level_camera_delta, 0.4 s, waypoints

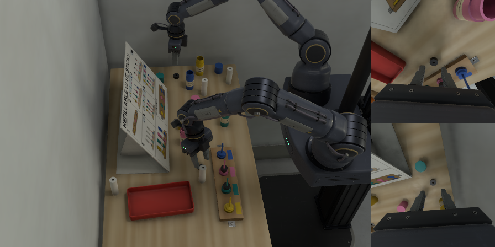R -23 1320 1459, 0 100 0, 12 0 99, 42. L 73 1379 982, 20 96 -18, 69 0 73, 42. Base. Camera 1430, 1 77 64, 100 -1 0

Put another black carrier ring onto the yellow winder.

R500500500 L500534500500500501500 B500500500
